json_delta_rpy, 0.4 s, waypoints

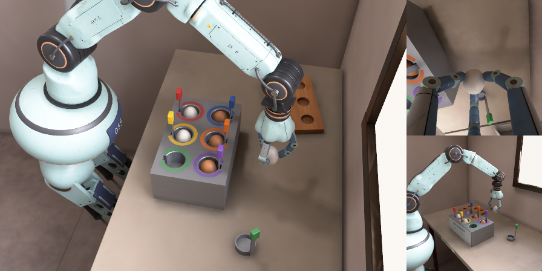R 536 -198 168, 0 1 -100, 58 -81 -1, 36, tips 0 -27 146, 23 13 146, -21 13 146. Base. Camera 446 -960 1088, -7 66 -75, 99 10 -1

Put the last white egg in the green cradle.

{"arm": {"position": {"x": -37.5, "y": -108.0, "z": 11.7}, "rotation": {"roll": 0.2, "pitch": 0.2, "yaw": -0.8}, "grip": 0.15, "thumb": {"thumb_x": 0.0, "thumb_y": 9.3, "thumb_z": -3.0}, "index": {"index_x": -11.5, "index_y": -7.3, "index_z": -5.3}, "middle": {"middle_x": 11.4, "middle_y": -6.5, "middle_z": -4.5}}, "base": {"forward": -0.1, "left": -0.1, "turn_left": 0.0}}
